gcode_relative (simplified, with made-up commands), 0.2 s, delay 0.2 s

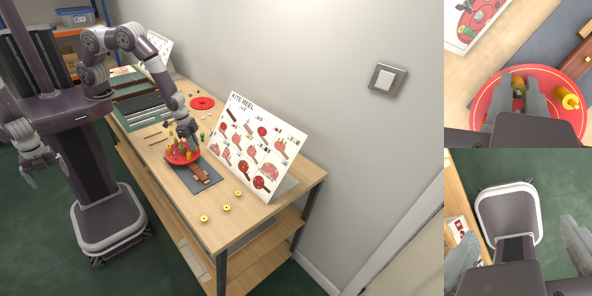R 334 -104 100, 0 0 -100, 0 -100 0, 94. L 450 442 71, 27 17 -95, 55 -84 0, 16. Base. Camera 1203 44 755, -62 46 -64, 59 81 0

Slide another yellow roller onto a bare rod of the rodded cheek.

T2 G91 G1 X-1.1 Y-0.2 Z0.6 A0.0 B0.0 C0.0 S30.3
